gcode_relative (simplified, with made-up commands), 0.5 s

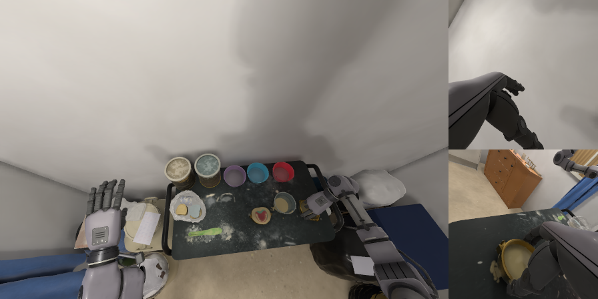R 290 -471 30, 0 0 -100, -39 92 0, 76, tips 15 1 124, 25 92 125, 5 92 125, -12 42 57, -27 39 52. L 405 291 365, 86 16 -49, -51 20 -84, 96, tips 15 12 123, 26 -105 124, 5 -106 125, -16 -106 122, -40 -102 103. Base. Head -10 58. Camera 228 -12 852, 52 -9 -85, -17 -99 0

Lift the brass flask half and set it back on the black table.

T1 G91 G1 X0.3 Y-0.2 Z13.4 A0.0 B0.0 C0.0 S61.1
T1 M100 (ring) -0.1 0.9 -0.8
T1 M100 (little) -0.2 0.9 -0.8
